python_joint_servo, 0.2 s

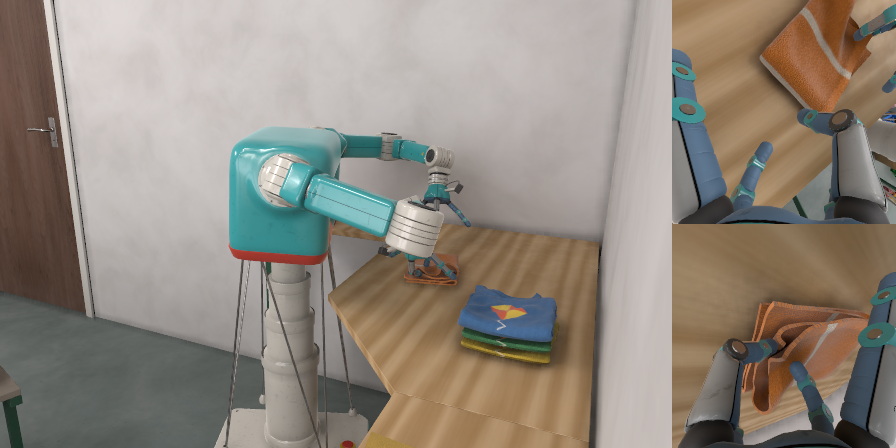R joints 71 49 -80 128 54 -57 47, 373 -51 36, 24 47 -85, 52 68 52, 22, tips 0 -18 123, 97 0 108, 0 17 123, -93 0 112. L joints 68 60 -61 111 -81 70 -36, 424 153 94, -6 -43 -90, -12 -89 43, 40, tips 0 27 123, 96 0 109, 0 -26 123, -92 0 112. Torso joints 368. Base. Camera 240 -1456 564, -7 96 -28, 100 7 0
right.servo_j([1.244, 0.851, -1.392, 2.239, 0.944, -0.991, 0.826])
right.gripper.move(0.022)
right.move_thumb(0.000, -0.018, 0.123)
right.move_index(0.097, 0.000, 0.108)
right.move_middle(0.000, 0.017, 0.123)
right.move_ring(-0.093, 0.000, 0.112)
left.servo_j([1.181, 1.056, -1.065, 1.943, -1.411, 1.221, -0.637])
left.gripper.move(0.040)
left.move_thumb(0.000, 0.027, 0.123)
left.move_index(0.096, 0.000, 0.109)
left.move_middle(0.000, -0.026, 0.123)
left.move_ring(-0.092, 0.000, 0.112)
torso.move(0.368)
base.move(0.000, 0.000, 0.000)

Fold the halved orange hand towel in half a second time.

right.servo_j([1.236, 0.857, -1.395, 2.246, 0.934, -0.989, 0.828])
right.gripper.move(0.013)
right.move_thumb(0.000, -0.013, 0.123)
right.move_middle(0.000, 0.012, 0.123)
right.move_ring(-0.096, 0.000, 0.109)
left.move_index(0.095, 0.000, 0.109)
left.move_ring(-0.096, 0.000, 0.108)
